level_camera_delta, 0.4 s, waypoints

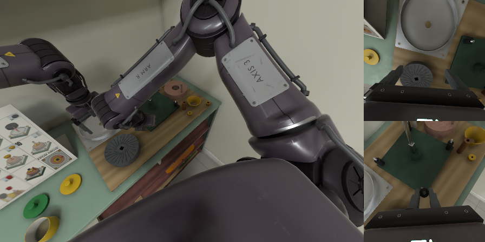R -160 480 336, 4 86 50, 100 0 -7, 22. L -341 427 300, 0 100 0, 57 0 82, 110. Base. Head -25 54. Camera 1440, 0 82 58, 100 0 0

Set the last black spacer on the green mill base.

R492502494500497501478 L501500500500500500500 B500500500
